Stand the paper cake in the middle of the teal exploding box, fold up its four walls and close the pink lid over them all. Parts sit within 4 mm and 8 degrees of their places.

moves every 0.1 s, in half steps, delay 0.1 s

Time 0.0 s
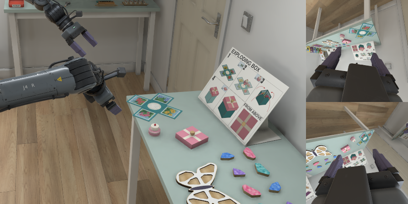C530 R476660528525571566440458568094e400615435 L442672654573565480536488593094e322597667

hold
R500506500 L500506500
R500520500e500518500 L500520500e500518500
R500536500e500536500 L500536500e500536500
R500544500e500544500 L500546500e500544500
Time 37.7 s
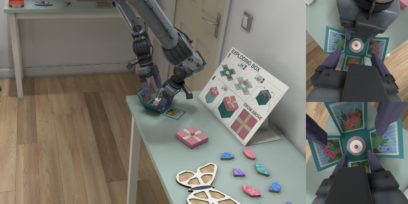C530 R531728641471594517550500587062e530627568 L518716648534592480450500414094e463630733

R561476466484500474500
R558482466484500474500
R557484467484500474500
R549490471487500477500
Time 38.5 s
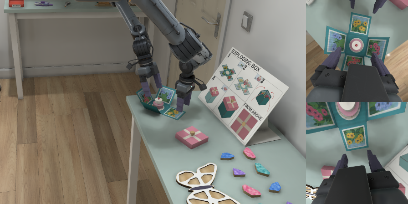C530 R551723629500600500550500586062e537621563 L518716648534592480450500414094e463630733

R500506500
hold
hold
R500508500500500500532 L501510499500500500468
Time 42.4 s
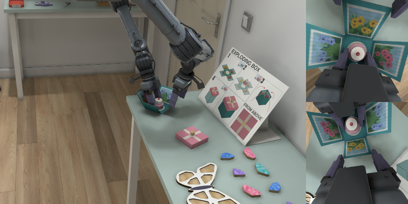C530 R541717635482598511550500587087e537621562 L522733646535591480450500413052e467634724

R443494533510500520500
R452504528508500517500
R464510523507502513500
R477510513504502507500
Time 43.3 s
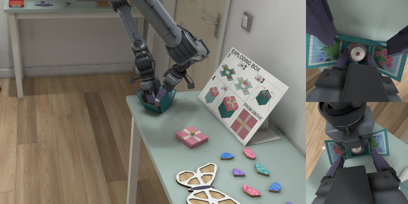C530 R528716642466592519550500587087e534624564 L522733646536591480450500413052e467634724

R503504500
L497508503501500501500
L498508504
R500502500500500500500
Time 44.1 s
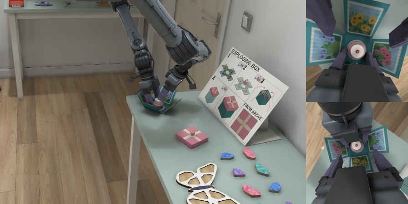C530 R531715640466592520551500586094e535623562 L520731647535592480450500413062e466633726

R531494436501532501500 L471434521501504504500
R527498437503534500500 L476440527500514503500e489470551
R525500442504534502500 L487456533500522500500
R525500442504534502500 L496474534500526500500
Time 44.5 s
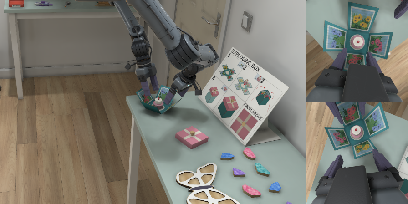C530 R539713627471592528568499573094e532621546 L515717651532592479446500416062e462628736

R525500439503534500500 L499486531500528500500
R525500439501534501500 L503490530499528499500
R525498439503534503500 L502494531497528500500
R524500440504534502500 L503494533497528500500
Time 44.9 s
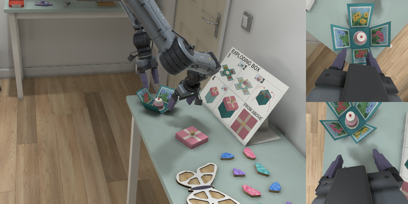C530 R545712614479591536585499552094e526618530 L514713658528592472430500429062e462622744

R525500439503536500500 L504492531499528499500
R525500439501534501500 L503492530499530499500
R525500439501534501500 L502494531499530499500
R527504440504534502500 L502494531499528499500
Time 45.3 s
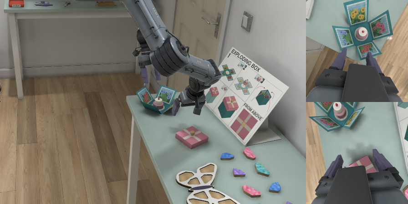C530 R551712600488590542596499528094e520614518 L515711665522591466416500446062e463616749

R525508439504534502500 L502494531499528501500
R527510437503534500500 L502494531499528501500
R524514446503530500500 L503498527499524499500
R514522460501522501500 L499510520499516499500e510488505
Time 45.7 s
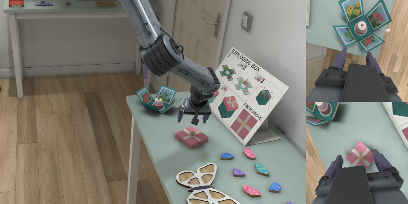C530 R557713586499589546600500502094e514609510 L515710672514591461406500466062e465611753

R508522479500512500500 L498514510500508500500
R503516492 L501512504
R501508499 L500508500
R500504500 L500506500
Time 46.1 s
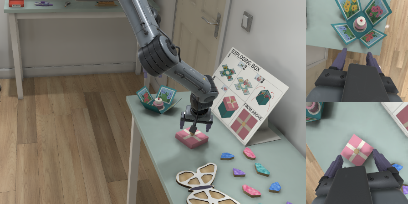C530 R559718581504588547600500491094e512610509 L515712675511591459403500474062e466610753

R501502501
hold
hold
hold
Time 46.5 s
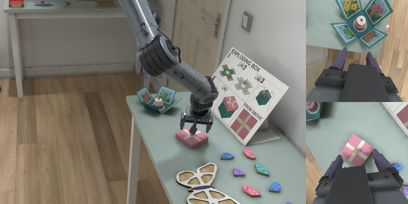C530 R559718581504588547600500491094e512610510 L515713675511591459404500474062e466610753

R498526510500500500460
R498548518500500500460
R498544518500502500460
R501528510
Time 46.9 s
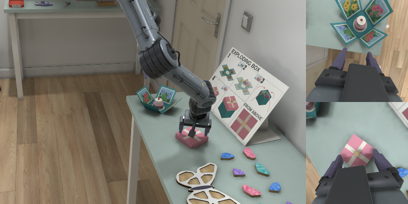C530 R559725583504588547600500491094e512614513 L515713675511591459404500474062e466611753

R500516503500500500460
R500506503500500500465
hold
hold
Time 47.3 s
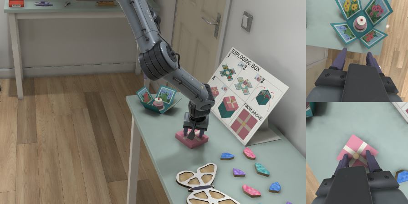C530 R559727584505588547600500490054e512616516 L515713675511591459404500474062e466610753

hold
hold
hold
R500500500500500500460 L500500500500500500518
hold
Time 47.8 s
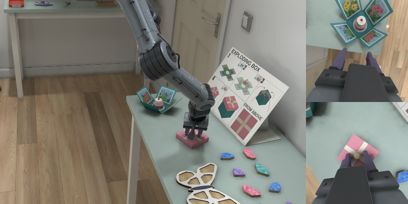C530 R559727584505588547600500490041e512616516 L515713675511591459404500474062e466610753

hold
hold
hold
hold
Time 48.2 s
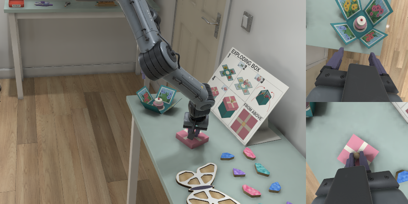C530 R559727584505588547600500490018e512616516 L515713675511591459404500474080e466611753

R500484500501498501500 L499502501
R499454501503498500500 L499504501504500502500
R495426507508494500500 L500508503507500502500
R487410518515490502500 L500510503507500502500
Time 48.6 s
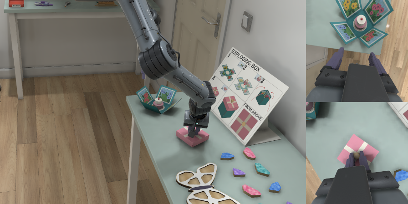C530 R559723585504588547600500491018e512614513 L515713675511591461404500474080e466611752

R470420541521486502500e501464472 L498514504510500502500
R448448567527480503500 L498514507511500503500
R436468584530478503500 L497514508511500503500
R431478588531478504500 L498514507511500503500
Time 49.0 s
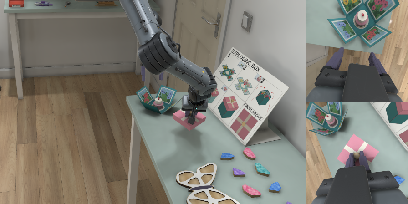C530 R552707593497580560600502502018e511607507 L515716676509594467404500474080e469612751

R431482585531478504500 L498516504510500502500
R433486584530478503500 L498516504507500502500
R442498573527482503500 L497516503506500503500
R458516549520488501500 L500514503
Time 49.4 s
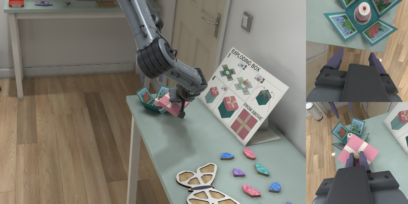C530 R537702612484564575598502520018e510613512 L514719677507596473403500474080e471614748

R478522526511492500500 L500512500
R491516511 L499510499
R500508503 L501506499
L501504499
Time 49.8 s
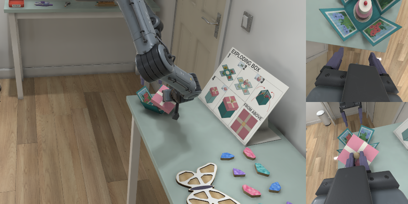C530 R530706620478556580596500526018e510619517 L514722678506597475404500474080e472615747

R501502499
hold
hold
hold
R499518501 L502500493
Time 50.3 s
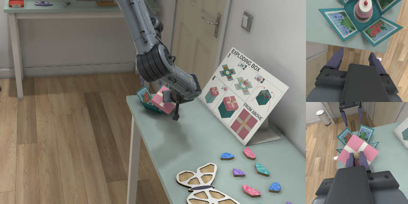C530 R531706619478556580597500526018e510619517 L514723677506597475404500474080e472615746

R498534504 L503500486
R498530510 L504500483
R497518514 L504500483
R496504517496500498500 L504496483
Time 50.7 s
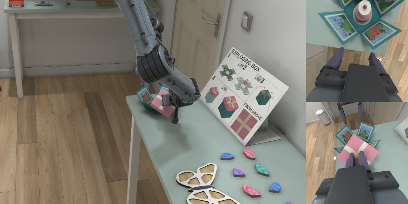C530 R530712621478556580597500526018e510622521 L515723675507597475404500474080e473616745

R495494518494500497500 L504492483
R493488522493500498500 L506490480
R490486528490500498500 L507488475
R491486535487500495500 L508486471499498499500
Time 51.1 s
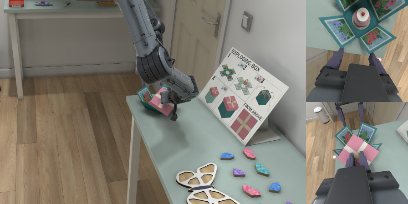C530 R529711625479559578597500526018e510623522 L516721671506597475404500474080e474617743

R489486538486500497500 L510488466493500498500
R487488539486500497500 L508492468486500497500
R490490536486500497500 L508494468480500494500
R491490535486500497500 L507496469475500493500
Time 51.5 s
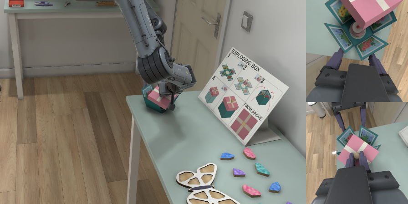C530 R527708633481568571597500526018e511624524 L518719664508595470404500473080e475618742

R492492532489500497500 L507498472472500493500
R492494529490500498500 L505500476468500492500e477502510
R492494529490500498500 L505502476465500489500
R493496522 L506502480469500490500
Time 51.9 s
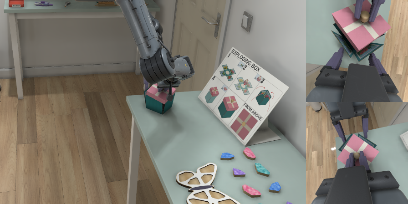C530 R525706640483574565597500526018e513627529 L519718658513586451404499473080e471619743

R494496517496500498500 L503502486476500495500
R498498510 L503500489485500495500
R501498507 L502500496492500497500
R500500503 L500500497
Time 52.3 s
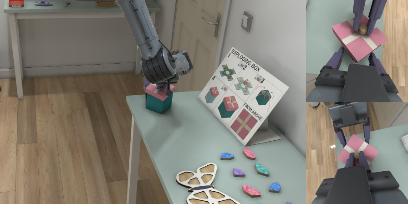C530 R524706644484577561597500526018e514628533 L520719654518575436404500473080e467621743

hold
hold
hold
L501500499499500499490
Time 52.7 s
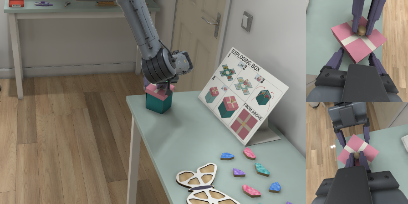C530 R524706644484577561597500526018e514628533 L521719654518574435404500473080e467621743

hold
hold
hold
hold
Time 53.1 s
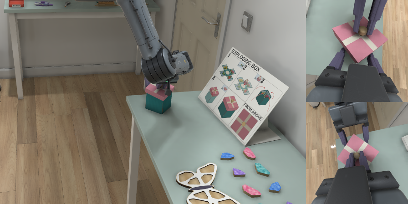C530 R524706644483577561597500526018e514628533 L521719654519573434404501473070e466621743

hold
R500502503
R500506503
R500508503
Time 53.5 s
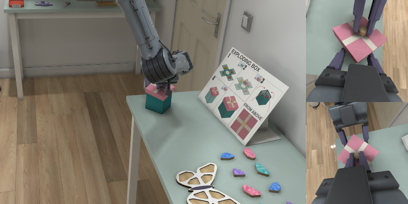C530 R524706644484577561597500526018e514628533 L521719654519573435404501473070e466621743

R501508501
R501508501500500500500 L497500500
R503506503496500498500 L497500503
R501506504492502497500 L495500513
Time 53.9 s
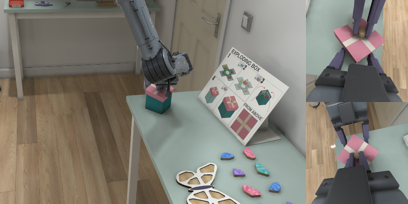C530 R524708644483578561597501526018e513629534 L521719654519573434404501473070e466621743

R500508506489502497500 L493500525
R498510504486500497500 L490496539
R500510503483500496500 L487486550
R501508501483500496500 L486474553
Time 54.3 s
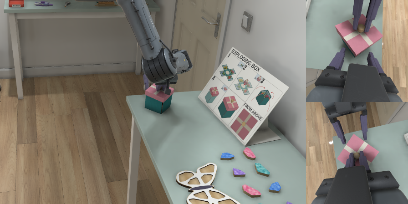C530 R524710645486583553597500525018e515630537 L519718661519573434404501473070e464619746

R500508503485500495500 L486466553
R501510501489500497500 L490462545
R501508501 L493462534
R503506497 L495470521
